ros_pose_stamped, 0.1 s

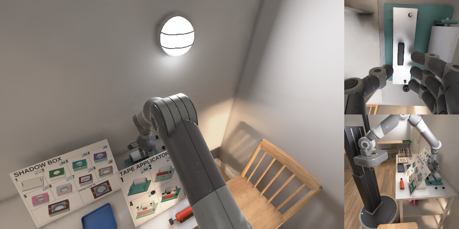R 620 281 130, 0 0 -100, 88 47 0, 30, tips 0 -28 176, 30 25 178, 0 26 178, -30 25 178. Base. Camera 25 156 937, 77 -1 -64, -1 -100 0
pose: {position: {x: 0.6203, y: 0.2806, z: 0.1302}, orientation: {x: 0.516, y: 0.857, z: -0.001, w: 0.001}}
gripper: {position: 0.0302}
thumb: {thumb_x: 0.0000, thumb_y: -0.0275, thumb_z: 0.1758}
index: {index_x: 0.0303, index_y: 0.0248, index_z: 0.1777}
middle: {middle_x: 0.0000, middle_y: 0.0259, middle_z: 0.1782}
ring: {ring_x: -0.0303, ring_y: 0.0249, ring_z: 0.1780}
base: {forward: 0.0000, left: 0.0000, turn_left: 0.000}

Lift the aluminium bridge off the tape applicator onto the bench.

pose: {position: {x: 0.6105, y: 0.2939, z: 0.1301}, orientation: {x: 0.516, y: 0.857, z: -0.001, w: -0.001}}
gripper: {position: 0.0306}
thumb: {thumb_x: 0.0000, thumb_y: -0.0277, thumb_z: 0.1757}
index: {index_x: 0.0303, index_y: 0.0251, index_z: 0.1778}
middle: {middle_x: 0.0000, middle_y: 0.0262, middle_z: 0.1782}
ring: {ring_x: -0.0303, ring_y: 0.0253, ring_z: 0.1781}
base: {forward: 0.0001, left: 0.0000, turn_left: 0.000}
